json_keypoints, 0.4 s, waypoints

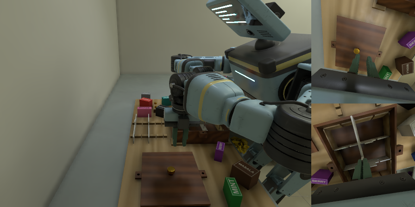R 321 -52 108, 0 -9 -100, 0 -100 9, 3. L 451 218 142, 0 -1 -100, -100 0 0, 21. Base. Camera 558 754 511, -4 -92 -39, -100 4 2
{"right": {"points": [321.5, -41.8, 227.8, 321.1, -40.5, 107.3, 320.9, -63.5, 109.2]}, "left": {"points": [450.5, 218.9, 261.7, 430.3, 218.2, 141.6, 471.6, 218.1, 141.7]}, "base": [0.0, 0.0, 0.000]}

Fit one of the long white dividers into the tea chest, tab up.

{"right": {"points": [321.3, -38.6, 223.5, 321.0, -36.8, 103.0, 320.9, -60.6, 105.0]}, "left": {"points": [450.5, 218.9, 261.7, 430.3, 218.1, 141.7, 471.5, 218.1, 141.8]}}
